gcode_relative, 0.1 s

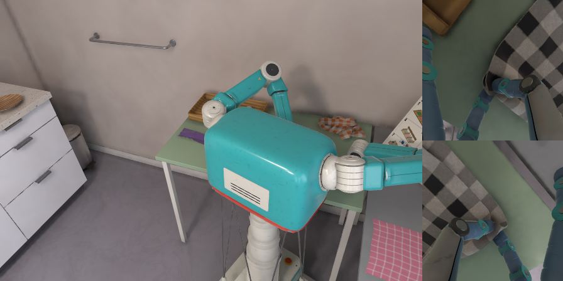R 332 -222 27, 13 3 -99, -95 -29 -14, 1, tips 0 -7 121, 83 0 118, 0 7 121, -83 0 118. L 251 41 29, 13 4 -99, 95 29 13, 0, tips 0 9 120, 84 0 118, 0 -5 123, -84 0 118. Base. Camera -735 -468 1095, 55 55 -62, 65 -75 -9

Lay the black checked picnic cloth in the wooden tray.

T1 G91 G1 X0.0 Y0.0 Z0.0 A0.0 B0.0 C0.0 S34.4
T1 M100 (thumb) 0.0 -3.0 0.1
T1 M100 (index) 3.7 0.0 -2.7
T1 M100 (middle) 0.0 3.5 0.1
T1 M100 (ring) -3.6 0.0 -2.7
T2 G91 G1 X0.0 Y0.0 Z0.0 A0.0 B0.0 C0.0 S33.7
T2 M100 (thumb) 0.0 2.0 0.4
T2 M100 (index) 1.8 0.0 -1.7
T2 M100 (middle) 0.0 -2.8 -0.5
T2 M100 (ring) -2.6 0.0 -2.1
